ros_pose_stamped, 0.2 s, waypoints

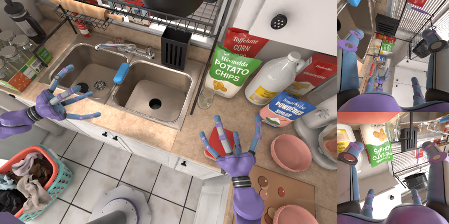R 675 -378 1116, 87 48 -4, -27 54 80, 195, tips 0 -110 179, 109 0 179, 0 109 179, -109 0 179. L 562 225 1125, 83 -56 2, 47 72 50, 195, tips 0 110 179, 110 0 179, 0 -110 179, -110 0 179. Camera 372 -249 1714, 40 17 -90, 43 -90 2
right_pose: {position: {x: 0.6749, y: -0.3776, z: 1.1161}, orientation: {x: 0.148, y: 0.704, z: 0.454, w: 0.525}}
right_gripper: {position: 0.1954}
right_thumb: {thumb_x: 0.0000, thumb_y: -0.1096, thumb_z: 0.1789}
right_index: {index_x: 0.1095, index_y: 0.0000, index_z: 0.1790}
right_middle: {middle_x: 0.0000, middle_y: 0.1094, middle_z: 0.1790}
right_ring: {ring_x: -0.1095, ring_y: 0.0000, ring_z: 0.1790}
left_pose: {position: {x: 0.5619, y: 0.2249, z: 1.1250}, orientation: {x: 0.370, y: 0.594, z: -0.023, w: 0.714}}
left_gripper: {position: 0.1954}
left_thumb: {thumb_x: 0.0000, thumb_y: 0.1097, thumb_z: 0.1788}
left_index: {index_x: 0.1098, index_y: 0.0000, index_z: 0.1788}
left_middle: {middle_x: 0.0000, middle_y: -0.1098, middle_z: 0.1788}
left_ring: {ring_x: -0.1098, ring_y: 0.0000, ring_z: 0.1788}

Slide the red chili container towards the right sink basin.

right_pose: {position: {x: 0.6720, y: -0.3794, z: 1.1156}, orientation: {x: 0.171, y: 0.687, z: 0.434, w: 0.557}}
right_index: {index_x: 0.1093, index_y: 0.0000, index_z: 0.1790}
right_ring: {ring_x: -0.1094, ring_y: 0.0000, ring_z: 0.1790}
left_pose: {position: {x: 0.5595, y: 0.2171, z: 1.1233}, orientation: {x: 0.342, y: 0.631, z: -0.028, w: 0.696}}
left_thumb: {thumb_x: 0.0000, thumb_y: 0.1098, thumb_z: 0.1788}
left_index: {index_x: 0.1099, index_y: 0.0000, index_z: 0.1788}
left_middle: {middle_x: 0.0000, middle_y: -0.1099, middle_z: 0.1788}
